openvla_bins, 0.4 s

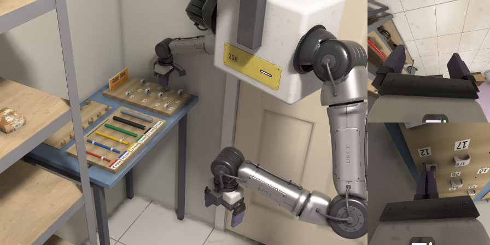R -91 -180 2101, -9 79 60, -47 50 -73, 2. L 115 254 1343, -2 82 57, 66 44 -61, 94. Base. Camera 1903, 2 -82 -57

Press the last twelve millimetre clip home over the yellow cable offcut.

130 128 124 150 105 160 98 128 128 128 128 128 128 255 128 128 128
